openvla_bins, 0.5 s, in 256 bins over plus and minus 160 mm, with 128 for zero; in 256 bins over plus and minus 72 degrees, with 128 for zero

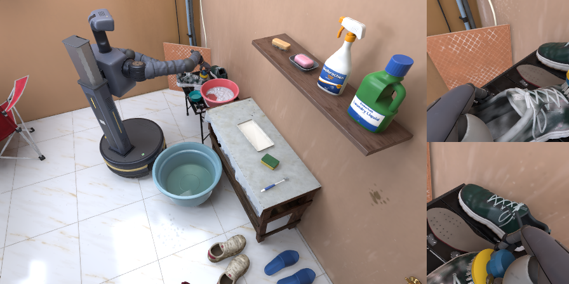R -81 -589 2159, -16 64 75, 86 -28 42, 22, tips 15 29 124, 23 65 124, 6 67 124, -10 43 56, -22 42 51. L -256 -557 2196, 47 58 66, -3 76 -65, 67, tips 15 -8 125, 20 -90 126, 4 -90 126, -13 -89 122, -27 -87 110. Base. Camera 1847, -1 -65 -76

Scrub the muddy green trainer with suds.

129 128 128 128 128 128 17 129 131 127 128 127 128 128 126 128 128 128 128 128 128 128 128 128 128 128 128 128 138 128 128 128 128 128 128 128 128 128 128 128 128 128 128 128 128 128 128
